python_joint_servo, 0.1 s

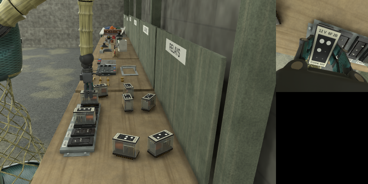R joints 128 14 -6 129 56 5 -45, 519 -329 961, 1 -1 -100, -44 -90 0, 56. Torso joints 846. Base. Camera 57 -1673 1481, 49 80 -34, 85 -52 1
arm.servo_j([2.230, 0.240, -0.108, 2.245, 0.979, 0.080, -0.782])
arm.gripper.move(0.056)
torso.move(0.846)
base.move(0.000, 0.000, 0.000)

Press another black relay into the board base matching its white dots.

arm.servo_j([2.209, 0.269, -0.090, 2.235, 0.995, 0.109, -0.810])
arm.gripper.move(0.045)
